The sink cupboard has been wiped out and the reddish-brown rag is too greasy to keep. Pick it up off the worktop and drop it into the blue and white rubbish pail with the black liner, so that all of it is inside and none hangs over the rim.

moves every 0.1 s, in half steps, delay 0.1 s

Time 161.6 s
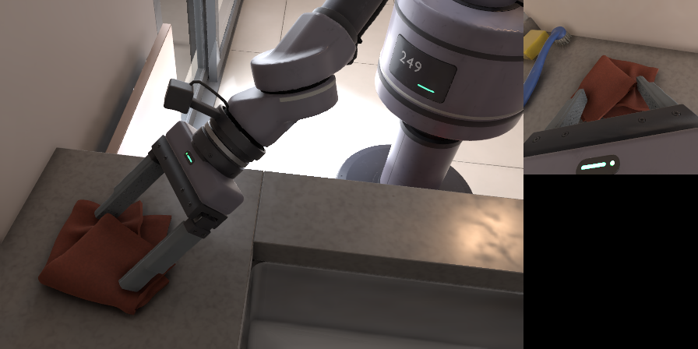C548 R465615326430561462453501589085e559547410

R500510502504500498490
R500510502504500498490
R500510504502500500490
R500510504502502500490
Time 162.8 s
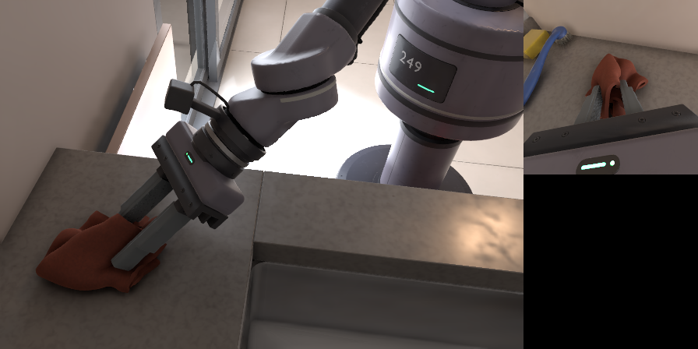C548 R465615326430561463453500588028e559547410

R500510502502500498490
R500510502502500498490
R500510502502500500490
R500510502502500500490
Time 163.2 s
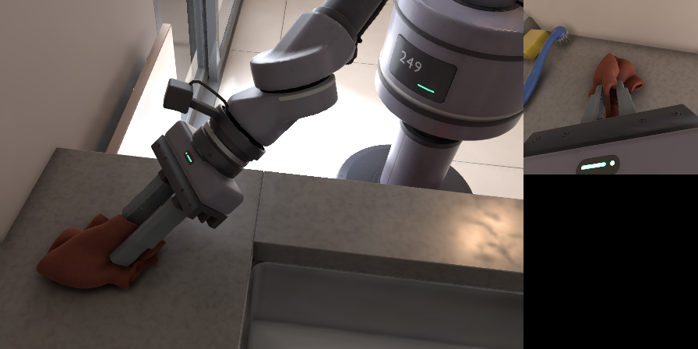C548 R465615326430561462453501588020e559547410

R500510502504500498490
R500510502504502498491
R500510504502502500491
hold
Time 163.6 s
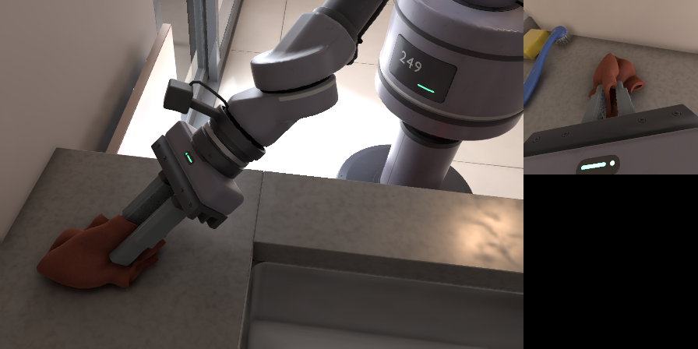C548 R465615326430561463454501589019e559548410

hold
hold
R500510502
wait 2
R500498504
R502480504
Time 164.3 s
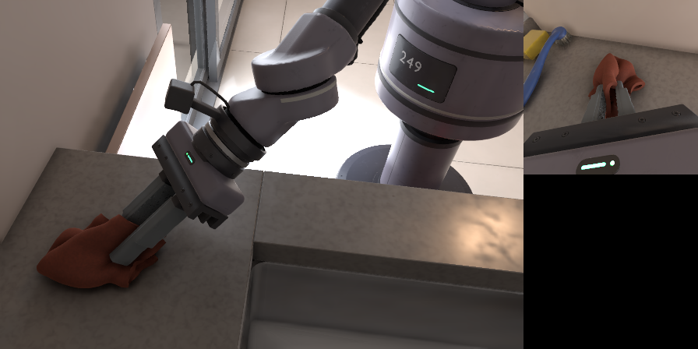C548 R465615326430561463454501589019e559547410

R503450510
R509422517
R516410531
R521410544
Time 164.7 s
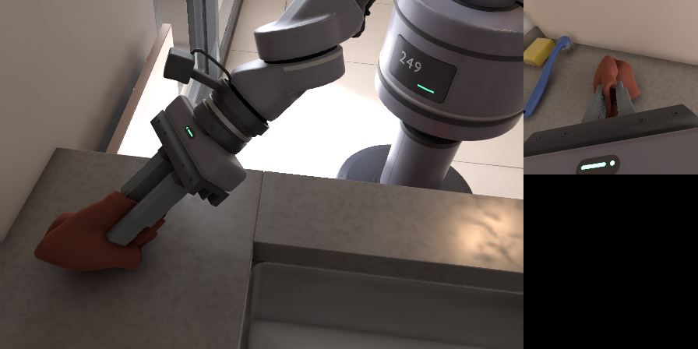C548 R466605328430561463454501589019e561538412

R524418552
R524434554
R519456544
R512476531
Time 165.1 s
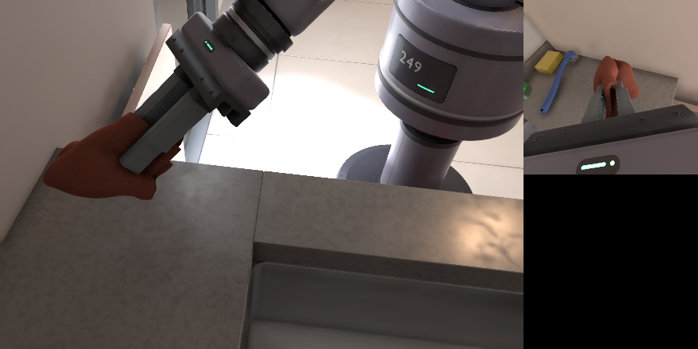C548 R471586339430561463453501588019e567516422

R505490514
hold
hold
hold
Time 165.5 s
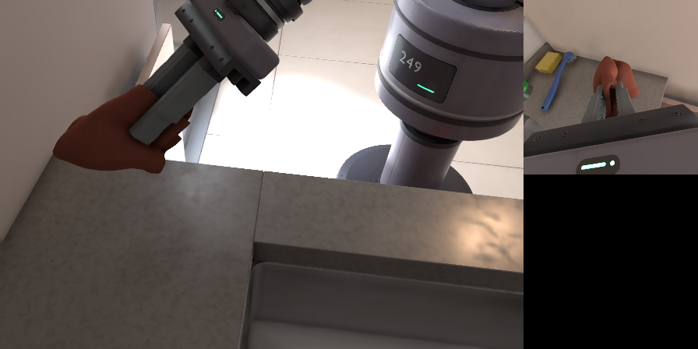C548 R472584342430561463454500589019e568514424

R500500502502500500500
R502500504
R507500513
R514502525502502500500
